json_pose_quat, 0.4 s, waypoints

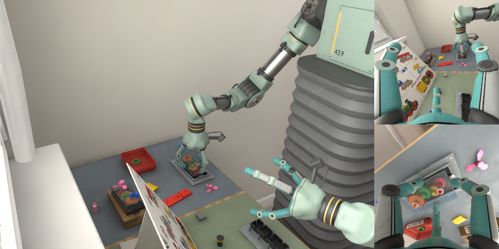R 489 -219 40, 0 0 -100, 78 63 0, 63, tips 0 -39 146, 34 20 146, -35 20 146. L 482 156 232, 44 -90 -7, -87 -44 23, 142, tips 0 82 147, 71 -41 147, -71 -41 147. Base. Camera 895 666 723, -34 -81 -47, -92 38 1
{"right": {"position": [0.489, -0.219, 0.040], "rotation": [0.001, 0.433, 0.902, -0.002], "gripper": 0.063, "thumb": [0.000, -0.039, 0.146], "index": [0.034, 0.020, 0.146], "middle": [-0.035, 0.020, 0.146]}, "left": {"position": [0.482, 0.156, 0.232], "rotation": [0.426, 0.660, -0.314, 0.534], "gripper": 0.142, "thumb": [0.000, 0.082, 0.147], "index": [0.071, -0.041, 0.147], "middle": [-0.071, -0.041, 0.147]}, "base": [0.000, 0.000, 0.000]}

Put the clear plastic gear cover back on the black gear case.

{"right": {"position": [0.489, -0.218, 0.032], "rotation": [-0.001, 0.435, 0.901, 0.002], "gripper": 0.048, "thumb": [0.000, -0.024, 0.142], "index": [0.015, 0.009, 0.140], "middle": [-0.015, 0.007, 0.140]}}
